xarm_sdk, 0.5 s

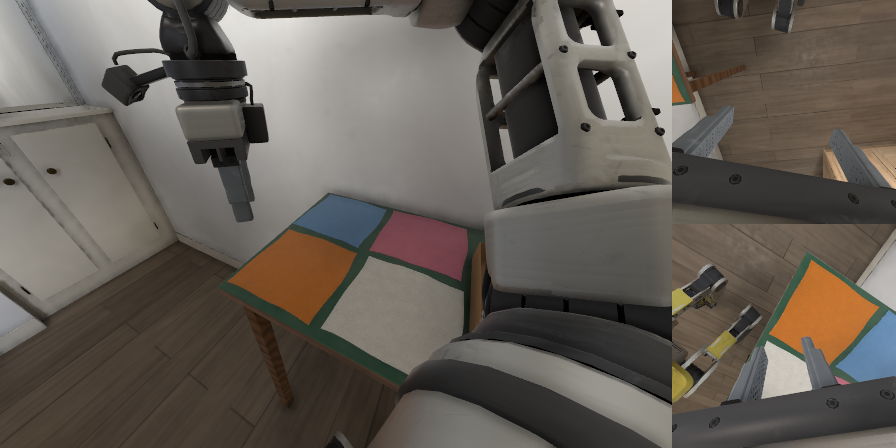R 375 -146 968, 0 0 -100, 88 -47 0, 40. L 366 170 1005, 0 0 -100, 0 100 0, 110. Base. Head -43 36. Camera 104 -59 1116, 60 -55 -58, -68 -73 0
right.set_servo_cartesian([375.4, -146.3, 967.5, -179.8, 0.2, 62.1])
right.set_gripper_position(309)
left.set_servo_cartesian([365.7, 170.4, 1005.3, -180.0, 0.1, -180.0])
left.set_gripper_position(850)
base.move(0.0, 0.0, 0.0)
head.move(-42.9, 35.5)

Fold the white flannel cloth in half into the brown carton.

right.set_servo_cartesian([375.4, -146.6, 967.5, -179.8, 0.1, 62.1])
left.set_servo_cartesian([366.4, 169.0, 1005.7, -180.0, 0.1, -180.0])
base.move(16.0, -1.3, -10.4)
head.move(-42.8, 35.6)
